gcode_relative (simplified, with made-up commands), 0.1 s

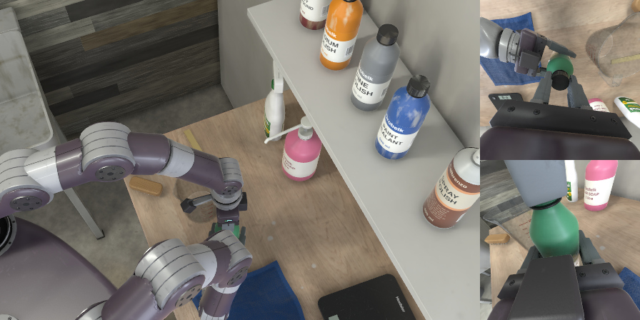R 461 -129 97, 83 48 -27, 50 -87 -1, 64. L 449 -136 201, -1 0 -100, 72 69 -1, 33. Camera 31 -496 1476, 39 30 -87, 62 -79 0

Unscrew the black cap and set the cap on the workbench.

T1 G91 G1 X0.0 Y0.0 Z0.0 A0.0 B0.0 C0.0 S54.8
T2 G91 G1 X0.0 Y0.0 Z0.0 A0.0 B-0.1 C11.3 S22.6
